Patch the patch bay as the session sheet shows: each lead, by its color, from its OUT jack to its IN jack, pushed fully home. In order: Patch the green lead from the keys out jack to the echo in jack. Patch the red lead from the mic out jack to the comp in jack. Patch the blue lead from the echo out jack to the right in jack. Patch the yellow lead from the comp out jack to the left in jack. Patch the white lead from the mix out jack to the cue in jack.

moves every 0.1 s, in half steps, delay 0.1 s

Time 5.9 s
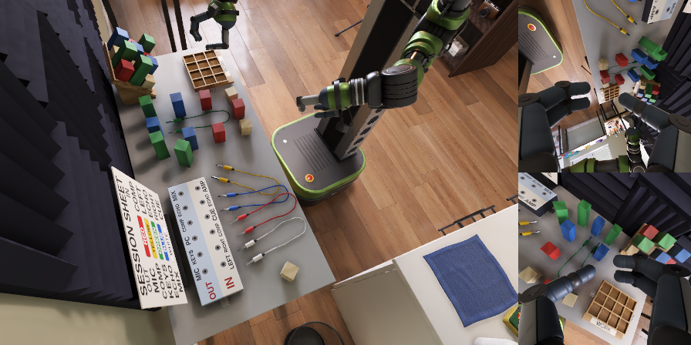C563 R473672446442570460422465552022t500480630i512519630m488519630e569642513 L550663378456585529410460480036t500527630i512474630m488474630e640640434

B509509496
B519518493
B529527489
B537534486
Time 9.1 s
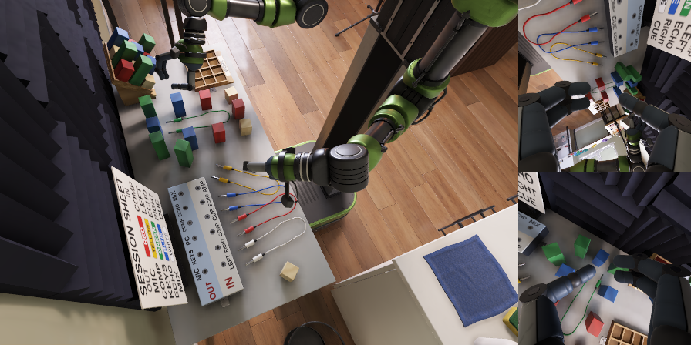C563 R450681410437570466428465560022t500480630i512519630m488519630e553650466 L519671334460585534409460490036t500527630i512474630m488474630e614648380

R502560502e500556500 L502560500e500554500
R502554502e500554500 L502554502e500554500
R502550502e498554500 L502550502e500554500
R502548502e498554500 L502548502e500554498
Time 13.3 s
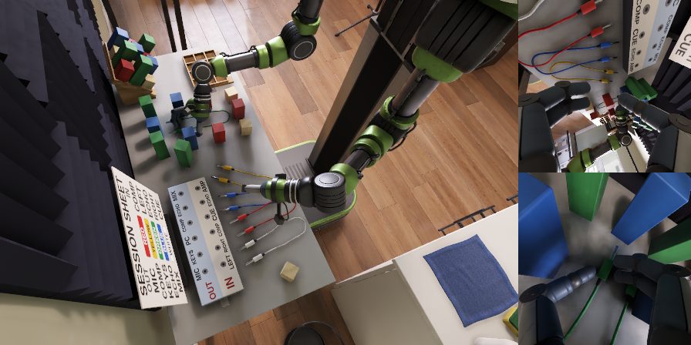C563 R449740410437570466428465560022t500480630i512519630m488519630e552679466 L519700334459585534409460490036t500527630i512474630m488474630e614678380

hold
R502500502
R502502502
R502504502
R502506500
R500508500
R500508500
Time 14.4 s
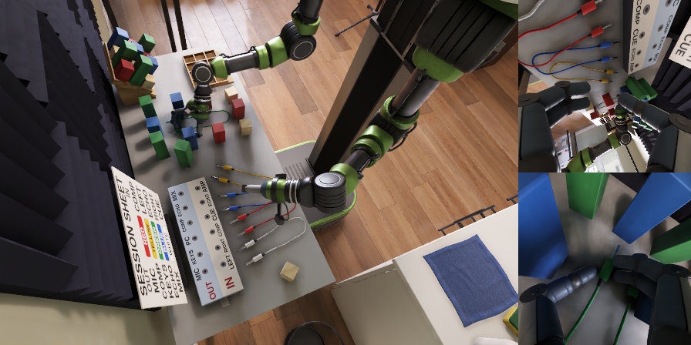C563 R449742410437570466428465560022t500480629i512519630m488519630e552679466 L519700334459585534409460490036t500527630i512474630m488474630e614678380

hold
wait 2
R502502500t500501500i500499500m500499500
R500504500t500504500i500495500m500495500
R500506500t500504500
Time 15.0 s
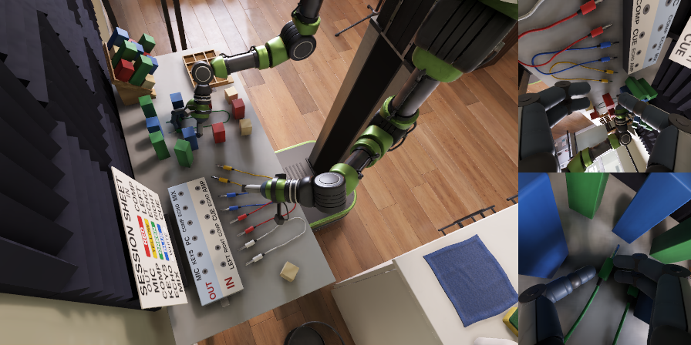C563 R449742410437570466428465560021t500480629i512519630m488519630e552679466 L519700334459585534409460490036t500527630i512474630m488474630e614678380

R500508502t500504500i500495500m500495500
Rt500504501i500495500m500495500
Rt500504501i500495500m500495500
R500504502t500498501i500495500m500501500
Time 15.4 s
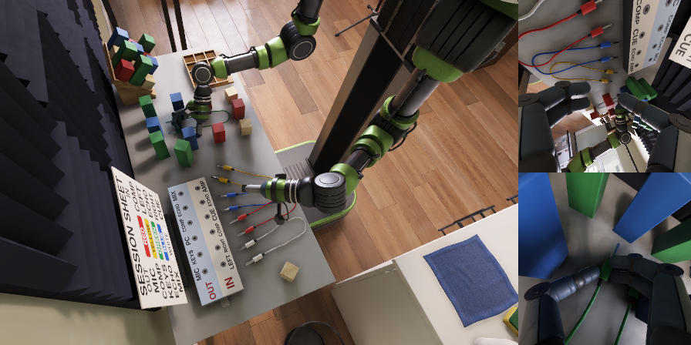C563 R449742410437570466428465560009t500487628i512513631m488513631e552679466 L519700334459585534409460490036t500527630i512474630m488474630e614678380

Ri500495500m500501500
Ri500495500
Ri500495500
Rt500502500i500499499m500497499
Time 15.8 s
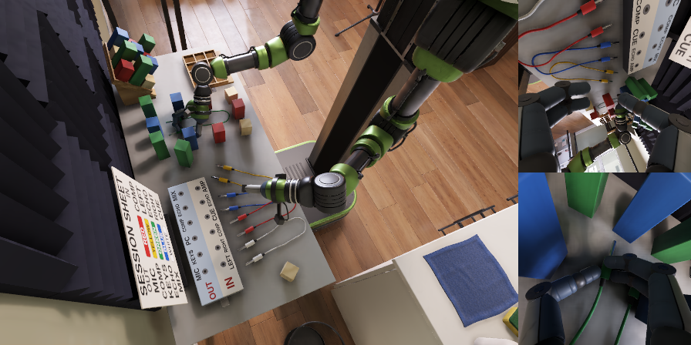C563 R449742410437570466428465560007t500486628i512507631m488514631e552679466 L519700334459585534409460490036t500527630i512474630m488474630e614678380

Rt500506497i500497497m500494497
Rt500509495i500496496m500492495
R504502500500498498500t500507496
Rt500505498i500497499m500490496
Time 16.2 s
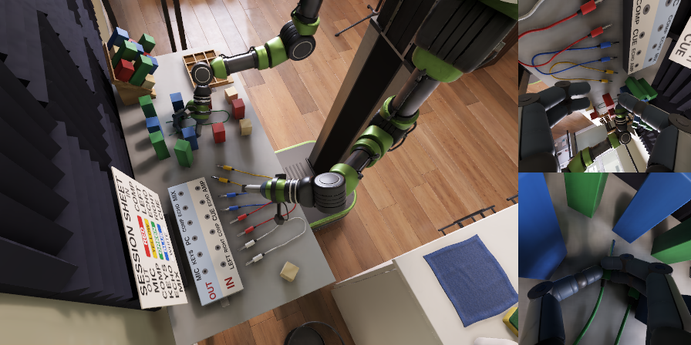C563 R449743410437570466428465560000t500491626i512503627m488514630e551679466 L519700334459585534409460490036t500527630i512474630m488474630e614678380

hold
R502502502500500500500t500504499m500489495
R502496502t500509495i500494497m500485492
R502482500t500515489i500490493m500480488
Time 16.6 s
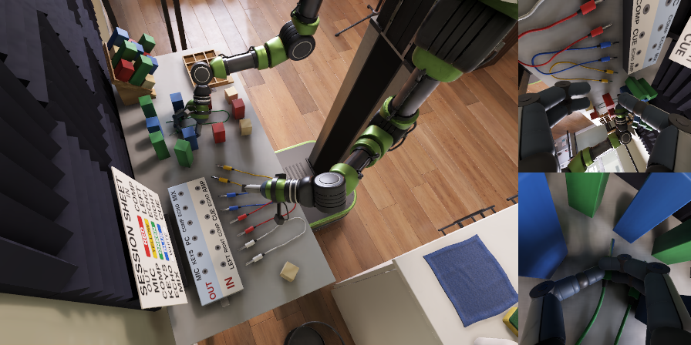C563 R449743410438571466427465559000t500491626i512501627m488514631e551679466 L519700334459585534409460490036t500527630i512474630m488474630e614678380

R502464500i500490493m500480487 L500498500
R502444500t500512493i500493496m500480489 L500498500
R502434502t500508496i500497498m500483490 L498498500
R500430502500500502500t500505499i500499500m500486492
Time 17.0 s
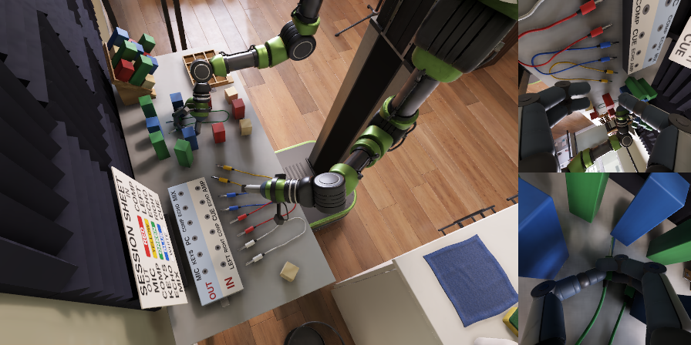C563 R449737410438571466428465559000t500493625i512498626m488513631e553679466 L519700334459585534409460490036t500527630i512474630m488474630e614678380

R496430500500500504500t500504499i500500501m500487492
R494430500500500506500 L500500498502500502500
R492430500500500506500
R490430501500500508500 L500500500
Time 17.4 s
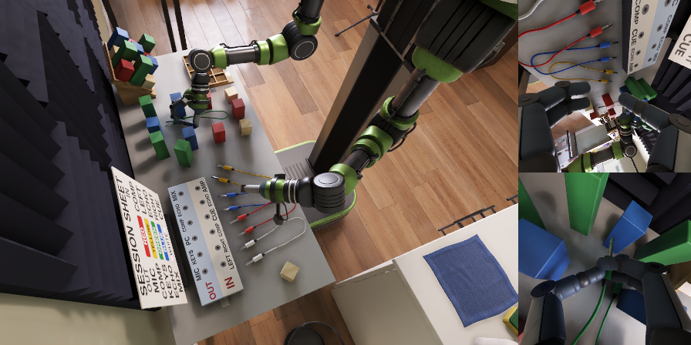C563 R448725410437570466428463559000t500492627i512499628m488513632e553679466 L518700334459585534409460490036t500527630i512474630m488474630e614678379

R486422501503500510500 L500498500
R480406501503500516500 L498498500
R476390501503502520500
R472378502503502522500 L498500500500498502500
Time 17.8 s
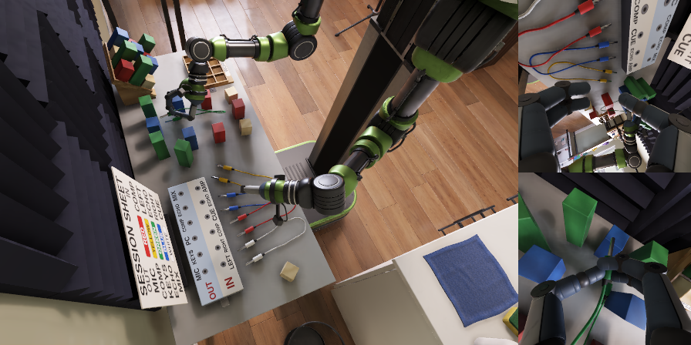C563 R446712411432566467431458559000t500492627i512500628m488513632e552679466 L518700334459584535409460490036t500527630i512474630m488474630e613678379

R468370502505502524500
R466366502506502526500
R466366502506502526500 L500500502
R468366502506504528500 L498500502502500502500
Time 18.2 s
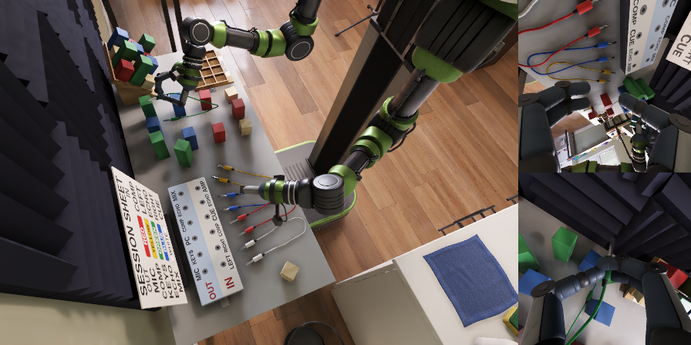C563 R440690411424557470438447558000t500492627i512500628m488513632e547678464 L517700334458584534409459489036t500527630i512474630m488474630e614678379

R470366502506504528500
R472366504506504528500 L498498500
R476366503506504528500
R480364503506504530500 L500500500500498502500
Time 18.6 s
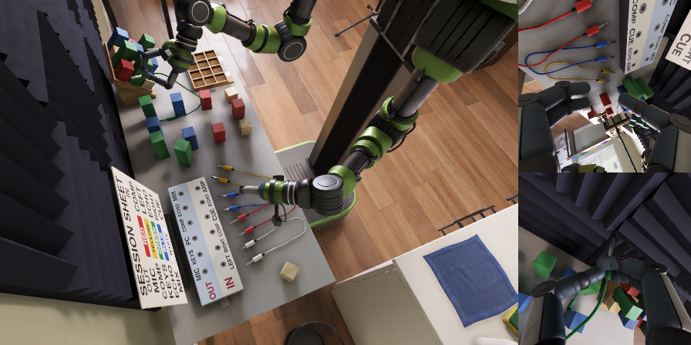C563 R434668411415545473448437557000t500492627i512500628m488513632e540677461 L517700334457583535410459489036t500527630i512474630m488474630e613678379

R484364501506506530500 L500500500
R490362501506506530500t500504499i500499498m500486491 L500500500
R494362502504506528500 L500500500
R500364502504506528500 L498500500502498502500
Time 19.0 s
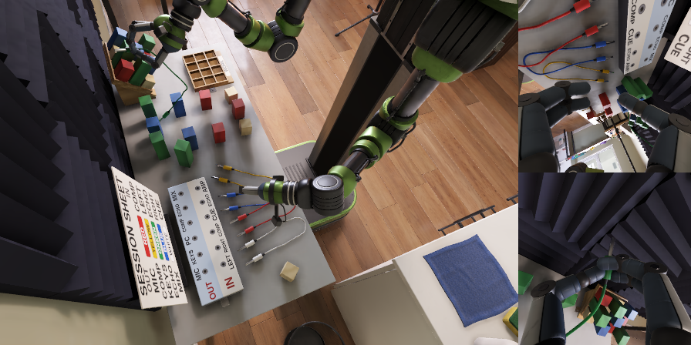C563 R431648411409533476459428556000t500492627i512500628m488513632e534675458 L517700334457583535410458488036t500527630i512474630m488474630e614678379

R502364502504506528500
R506364500506506530500 L498500502
R510366497506506530500
R514374493506506528500t500508496i500496498m500484489 L498502504
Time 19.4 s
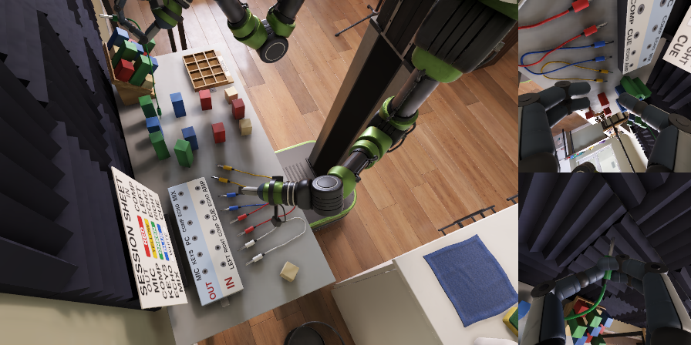C563 R431622411403517481475420555000t500491627i512500627m488513632e523670451 L516700334456582535410457487036t500527630i512474630m488474630e614678379

R525390482506506526500t500507497 L496506508502504500500
R538408468505504524500t500505498i500498499m500485490 L493510516504508498500
R553432453507502522500 L491514523504512496500
R567454442511500517500 L490518529506514496500
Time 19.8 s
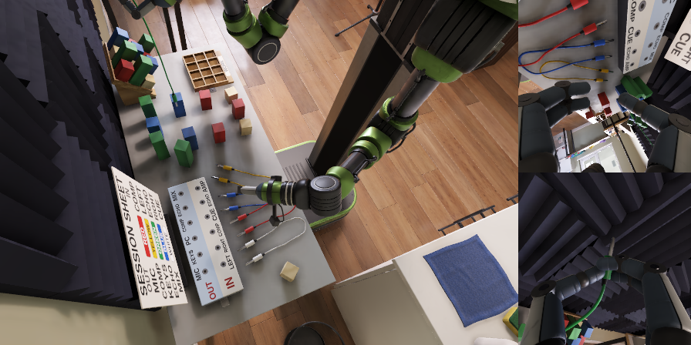C563 R435604408401503484489416553000t500492627i512499627m488513632e519666443 L515702335457582537410458489036t500527630i512474630m488474630e613678378

R576476435513498513500 L488522531506514494500
R580488431513496511500 L486522533506516494500
R582496431513496511500 L486522535506518492500
R582500433513496509500 L486522537506518492500
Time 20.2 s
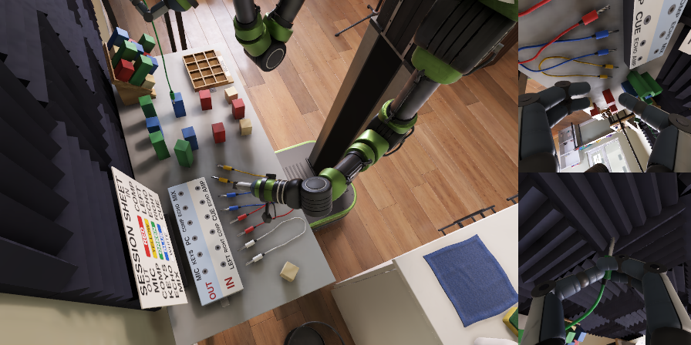C563 R447600397402496482495412547000t500492627i512499627m488513632e526666435 L513705340464583543408462495036t500527630i512474630m488474630e612679375

R582502435513494509500 L486524537506518492500
R584504437515494509500 L486524535506518494500
R587508441515494509500 L486524537506518494500
R589514445516494507500 L486522537506518492500
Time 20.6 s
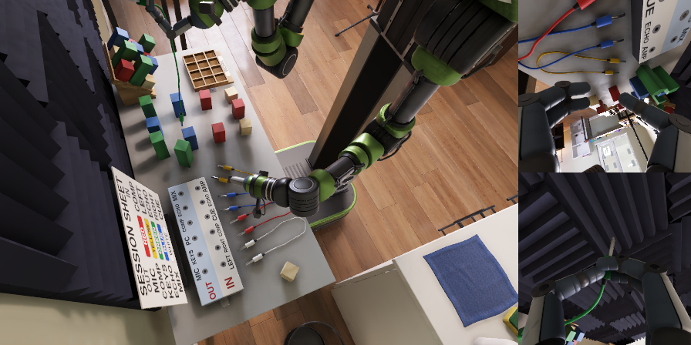C563 R461600385402493479498408540000t500491627i512499627m488513632e535668431 L511709346473583549406466504036t500527630i512474630m488474630e609679372

R589524449516494507500 L484522539506518492500
R589534455516492505500 L486524539506518492500
R586546463516492505500 L486524539506518492500
R584554471518492505500 L486522539506518492500
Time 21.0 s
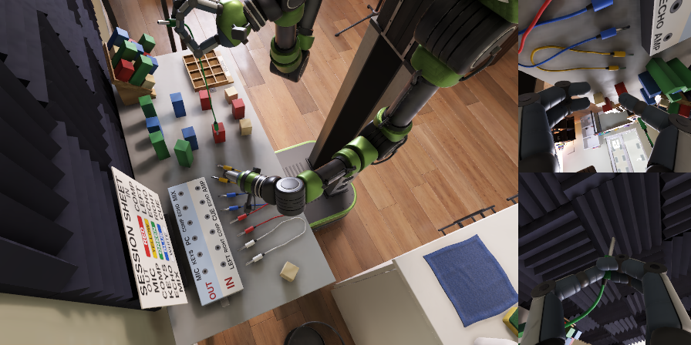C563 R475605376404491475501405531000t500491627i512499627m488513632e545670431 L508714353482582554405471513036t500527630i512474630m488474630e605679369

R579562477520492505500 L486522541506518492500
R575570479520492505500 L484522541506518492500
R559560486516494505500 L488520533504514494500
R538540494 L493512520
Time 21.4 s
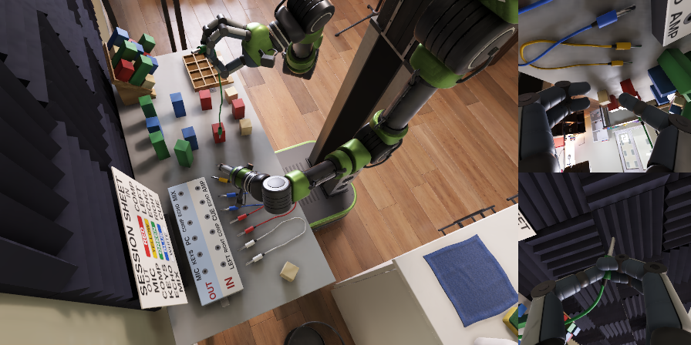C563 R488615372405492470502402520000t500491627i512499627m488513632e554675440 L506718359492581558406475522036t500527630i512474630m488474630e601679366

L499504510
hold
hold
hold
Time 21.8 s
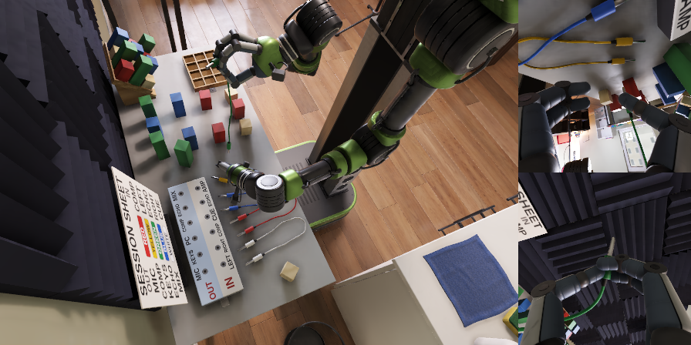C563 R491619371405492468503401517000t500491627i512499627m488513632e555675442 L505719361494581559406476524036t500527630i512474630m488474630e601679366

R516520499506498500500 L497504512502506498500
R528544496512496501500 L493510522504510496500
R534564494516494503500t500505499m500484489 L490516529504512494500
R528572494516492505500 L490516531504512494500
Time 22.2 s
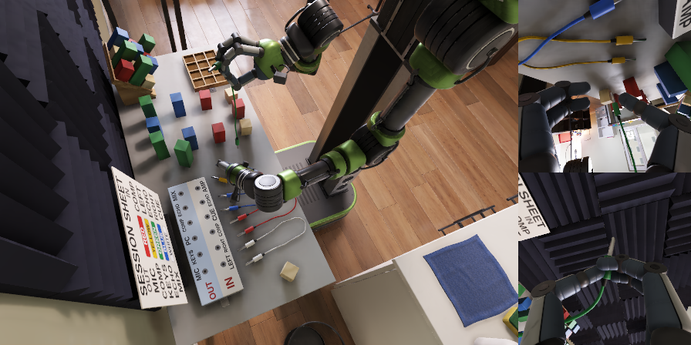C563 R494623370406493467503401513000t500491628i512499627m488513632e557677446 L505720363497580560406477527036t500527630i512474630m488474630e599679365

R520570499514492505500 L492514527502512494500
R512562499512494503500 L493512524502510494500
R506550502510496503500 L495508518502508496500
R502538502508496502500 L497506514502506498500
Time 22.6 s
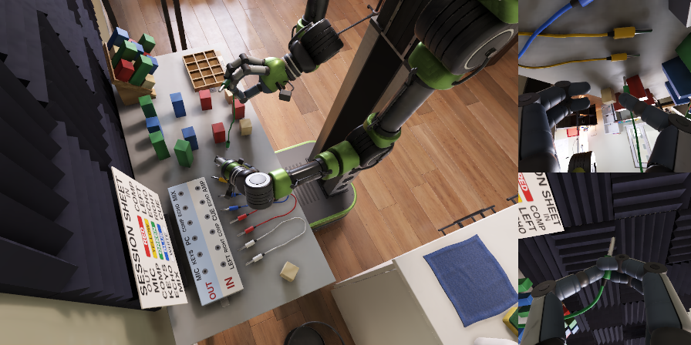C563 R497634369407493463505400505000t500491628i512499628m488513632e558678455 L503722367504579561408480533036t500527630i512474630m488474630e595679363

R502522502
hold
hold
hold
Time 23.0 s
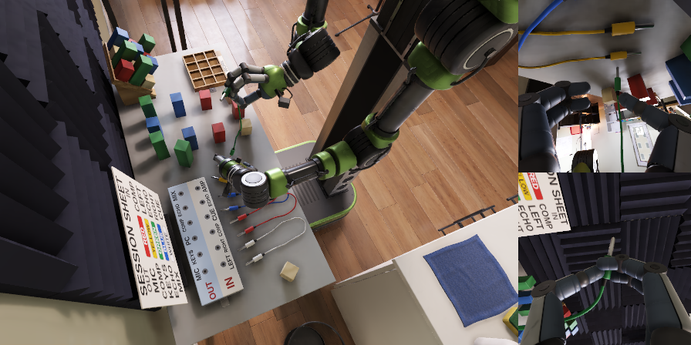C563 R497638369408494461506400502000t500491628i512499628m488513632e559679457 L503723368506579562408480534036t500527630i512474630m488474630e595679363

hold
hold
hold
hold
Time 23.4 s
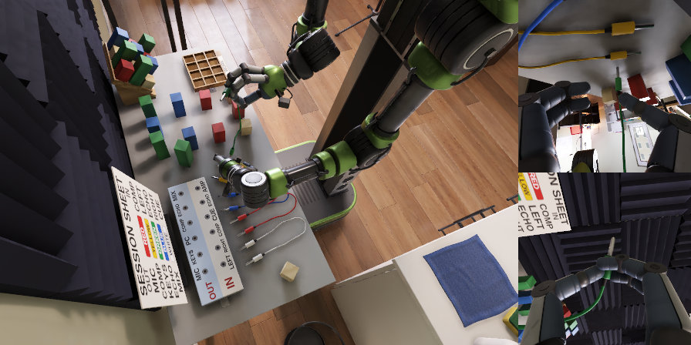C563 R497638369408494461506400502000t500491628i512499628m488513632e559679457 L503723368506579562408480534036t500527630i512474630m488474630e595679363

hold
hold
hold
hold
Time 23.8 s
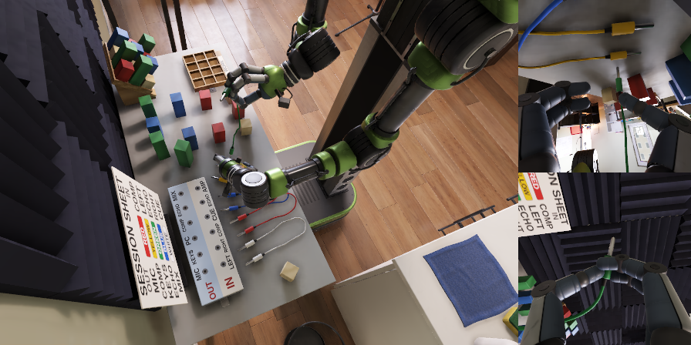C563 R497638369408494461506400502000t500491628i512499628m488513632e559679457 L503723368506579562408480534036t500527630i512474630m488474630e595679363

hold
L500502504
L497508512496500504500
L493516524491500511500
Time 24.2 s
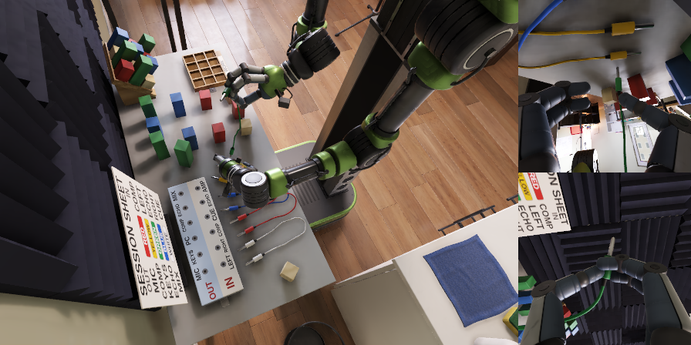C563 R497638369408494461506400502000t500491628i512499628m488513632e559679457 L503723368506579562408480534036t500527630i512474630m488474630e595679363

L488528541483498517500
L485536555479498523500
L484538565479498523500
L486536569481498521500t500497500i500503500m500503500
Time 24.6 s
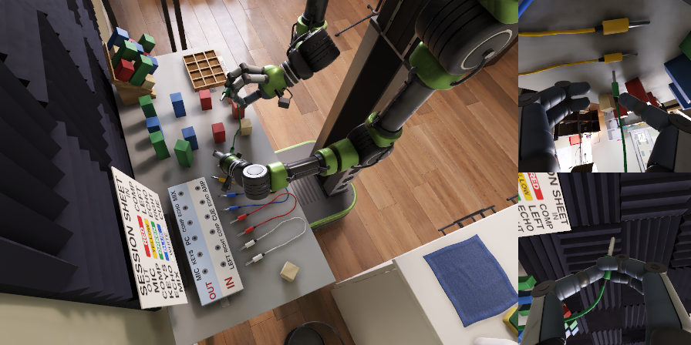C563 R497638369408494461506400502000t500491628i512499628m488513632e559679457 L500728375498584554410474536036t500527630i512474630m488474630e600679366

L490526563t500495498i500503499m500503499
L495518552t500498500i500503500m500503500
L498510536t500494498i500504499m500504499
L500508526t500501501i500501501m500501501
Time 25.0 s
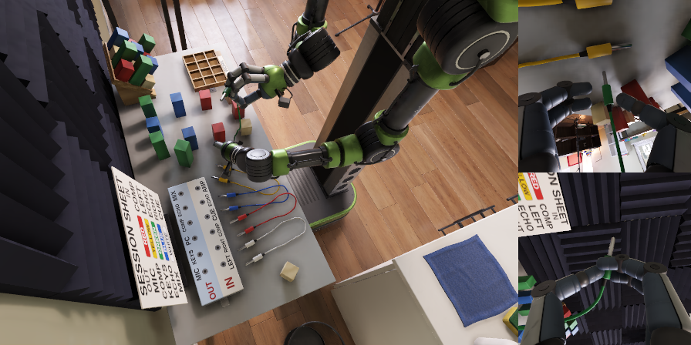C563 R497638369408494461506400502000t500491628i512499628m488513632e559679457 L498733385491587549412471537029t500523629i512477630m488477630e603679366

hold
hold
Li500499500m500499500
Lt500496500i500505500m500505500
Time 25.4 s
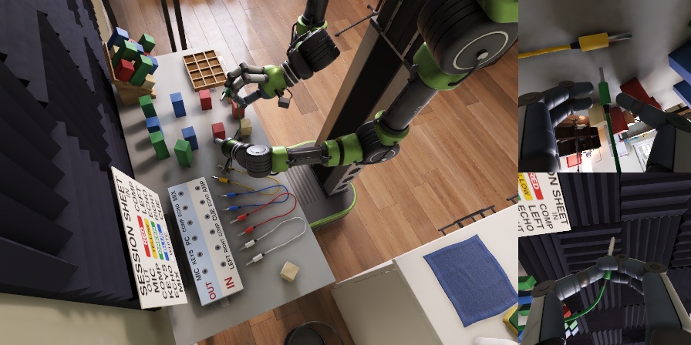C563 R497638369408494461506400502000t500491628i512499628m488513632e559679457 L498733387491587549412470537029t500524630i512477631m488477631e603679366

Lt500495500
Lt500495500i500505500m500505500
Lt500495500i500505500m500505500
Lt500495500i500505500m500505500
Lt500495500i500505500m500505500
